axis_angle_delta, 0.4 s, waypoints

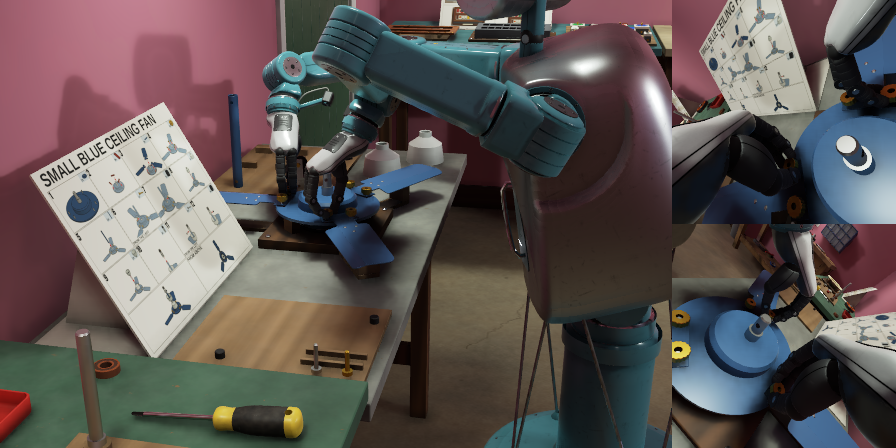R 608 -31 79, 0 -1 -100, -15 99 -1, 11, tips 15 34 124, 23 59 125, 6 60 124. L 506 77 78, 0 0 -100, -66 -75 0, 10, tips 16 -35 124, 24 -60 124, 5 -59 124. Base. Camera 146 1512 616, 22 -91 -36, -97 -23 -2

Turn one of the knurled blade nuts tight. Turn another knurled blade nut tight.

right position: 0.0 0.0 0.1; rotation: 0.02 -0.01 -1.00 40.6; gripper: 0.0; thumb: 0.2 2.1 -0.9; index: -0.2 -1.1 -0.4; middle: 0.0 -1.1 -0.5
left position: 0.0 0.1 0.1; rotation: -0.01 -0.01 -1.00 40.6; gripper: 0.0; thumb: 0.1 -2.2 -0.9; index: -0.2 1.0 -0.4; middle: 0.0 1.0 -0.4
base: 0.0 0.0 0.0
